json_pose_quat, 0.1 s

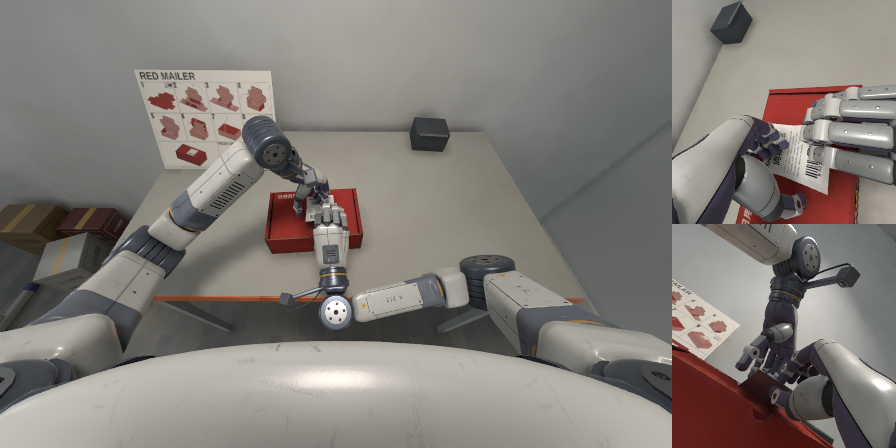R 445 33 882, 91 7 -40, 40 4 92, 10, tips 22 45 123, 20 64 123, 4 75 125, -13 80 122, -27 84 110. L 491 66 881, -18 13 -97, -68 70 22, 60, tips 15 -9 124, 21 -84 126, 4 -84 125, -13 -85 121, -27 -86 109. Base. Head 0 56. Camera 118 -1 1346, 56 0 -83, 0 -100 0
{"right": {"position": [0.445, 0.033, 0.882], "rotation": [0.371, 0.566, 0.617, 0.401], "gripper": 0.010, "thumb": [0.022, 0.045, 0.123], "index": [0.020, 0.064, 0.123], "middle": [0.004, 0.075, 0.125], "ring": [-0.013, 0.080, 0.122], "little": [-0.027, 0.084, 0.110]}, "left": {"position": [0.491, 0.066, 0.881], "rotation": [0.060, 0.374, -0.920, -0.097], "gripper": 0.060, "thumb": [0.015, -0.009, 0.124], "index": [0.021, -0.084, 0.126], "middle": [0.004, -0.084, 0.125], "ring": [-0.013, -0.085, 0.121], "little": [-0.027, -0.086, 0.109]}, "base": [0.000, 0.000, 0.000], "head": [0.000, 0.976]}

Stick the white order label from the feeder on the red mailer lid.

{"right": {"position": [0.443, 0.033, 0.882], "rotation": [0.370, 0.567, 0.618, 0.400], "gripper": 0.016, "thumb": [0.024, 0.041, 0.123], "index": [0.020, 0.066, 0.123], "middle": [0.004, 0.079, 0.125], "ring": [-0.012, 0.083, 0.122], "little": [-0.028, 0.085, 0.110]}, "left": {"position": [0.488, 0.071, 0.866], "rotation": [0.075, 0.373, -0.917, -0.120], "gripper": 0.065, "index": [0.020, -0.087, 0.125], "middle": [0.005, -0.090, 0.127]}, "head": [-0.002, 0.976]}
